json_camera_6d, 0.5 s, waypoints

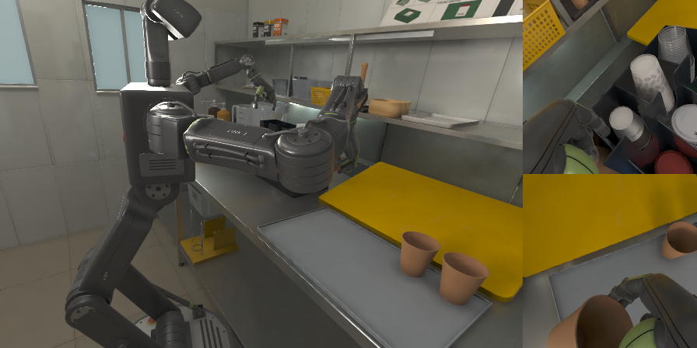R 200 -45 811, -47 51 72, 80 59 10, 81, tips 15 -2 124, 24 94 125, 6 94 125, -10 41 62, -21 40 57. L 18 -327 1345, -10 98 19, -98 -6 -20, 48, tips 15 -4 125, 15 -90 126, 6 -43 74, -10 -40 66, -21 -39 59. Base. Camera 512, 6 -93 -36
{"right": {"position": [0.200, -0.045, 0.811], "rotation": [0.373, -0.620, 0.691, 0.799, 0.593, 0.101], "gripper": 0.081, "thumb": [0.015, -0.002, 0.124], "index": [0.024, 0.094, 0.125], "middle": [0.006, 0.094, 0.125], "ring": [-0.010, 0.041, 0.062], "little": [-0.021, 0.040, 0.057]}, "left": {"position": [0.018, -0.327, 1.345], "rotation": [0.188, 0.206, -0.960, -0.977, -0.057, -0.204], "gripper": 0.048, "thumb": [0.015, -0.004, 0.125], "index": [0.015, -0.090, 0.126], "middle": [0.006, -0.043, 0.074], "ring": [-0.010, -0.040, 0.066], "little": [-0.021, -0.039, 0.059]}, "base": [0.000, 0.000, 0.000]}

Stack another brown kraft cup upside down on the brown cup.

{"right": {"position": [0.160, -0.071, 0.844], "rotation": [0.642, -0.578, 0.503, 0.597, 0.789, 0.144], "gripper": 0.078, "thumb": [0.015, 0.000, 0.125], "index": [0.024, 0.093, 0.125], "middle": [0.006, 0.093, 0.125], "ring": [-0.010, 0.041, 0.063], "little": [-0.021, 0.039, 0.057]}, "left": {"position": [0.060, -0.318, 1.274], "rotation": [0.286, -0.156, -0.945, -0.953, -0.152, -0.263], "gripper": 0.048, "thumb": [0.015, -0.003, 0.124], "index": [0.015, -0.090, 0.126], "middle": [0.006, -0.043, 0.074], "ring": [-0.010, -0.040, 0.065], "little": [-0.021, -0.039, 0.059]}, "base": [0.000, 0.000, -0.001]}
